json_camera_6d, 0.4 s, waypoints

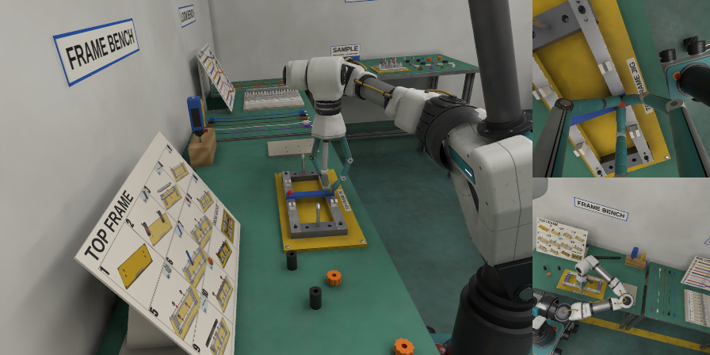R 166 27 948, 9 90 43, 64 28 -72, 3, tips 0 -7 198, 7 4 198, -8 4 198. Base. Camera 510, -7 -89 -46
{"arm": {"position": [0.166, 0.027, 0.948], "rotation": [0.764, -0.340, 0.548, 0.639, 0.282, -0.716], "gripper": 0.003, "thumb": [0.000, -0.007, 0.198], "index": [0.007, 0.004, 0.198], "middle": [-0.008, 0.004, 0.198]}, "base": [0.000, 0.000, 0.000]}

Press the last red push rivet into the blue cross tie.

{"arm": {"position": [0.166, 0.029, 0.948], "rotation": [0.763, -0.343, 0.548, 0.639, 0.277, -0.717], "gripper": 0.000, "thumb": [0.000, -0.004, 0.198], "index": [0.003, 0.002, 0.197], "middle": [-0.005, 0.002, 0.197]}, "base": [0.000, 0.000, 0.000]}
